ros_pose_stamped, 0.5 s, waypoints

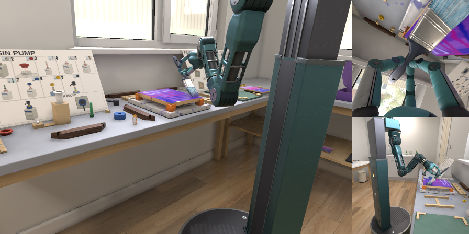R 272 -452 935, 63 -50 -59, 64 76 4, 7, tips 0 -24 151, 5 3 148, -5 3 149. Base. Camera 291 794 1086, 0 -95 -31, -100 -1 5
pose: {position: {x: 0.2721, y: -0.4518, z: 0.9351}, orientation: {x: 0.315, y: 0.835, z: -0.137, w: 0.430}}
gripper: {position: 0.0069}
thumb: {thumb_x: 0.0000, thumb_y: -0.0235, thumb_z: 0.1510}
index: {index_x: 0.0048, index_y: 0.0028, index_z: 0.1484}
middle: {middle_x: -0.0054, middle_y: 0.0031, middle_z: 0.1495}
base: {forward: 0.0000, left: 0.0000, turn_left: 0.000}

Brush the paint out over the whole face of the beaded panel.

pose: {position: {x: 0.2507, y: -0.4285, z: 0.9471}, orientation: {x: 0.317, y: 0.848, z: -0.125, w: 0.406}}
gripper: {position: 0.0237}
thumb: {thumb_x: 0.0000, thumb_y: 0.0058, thumb_z: 0.1344}
index: {index_x: -0.0224, index_y: -0.0134, index_z: 0.1223}
middle: {middle_x: 0.0251, middle_y: -0.0146, middle_z: 0.1206}
base: {forward: -0.0002, left: 0.0000, turn_left: 0.000}
